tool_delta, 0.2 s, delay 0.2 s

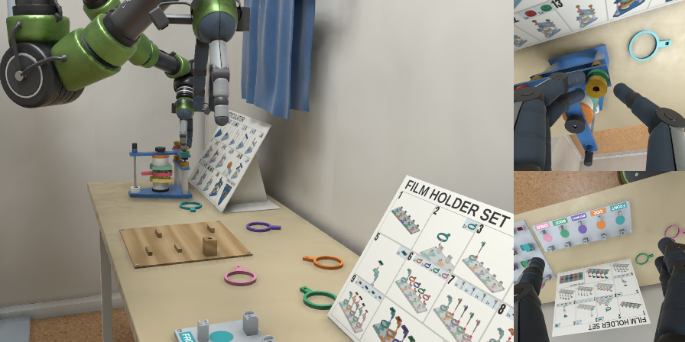R -57 79 755, -1 100 0, -22 -1 98, 126, tips 0 -75 146, 12 74 147, -12 74 147. L -222 309 1757, -1 100 3, 2 3 -100, 33, tips 0 25 145, 12 -24 147, -12 -24 147. Base. Camera 481, 1 22 98, 100 -3 0

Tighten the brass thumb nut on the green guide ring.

R500500500500500500500t500500500i500500500m500500500 L504499500499498389499t500500500i500500500m500500500 B500500500
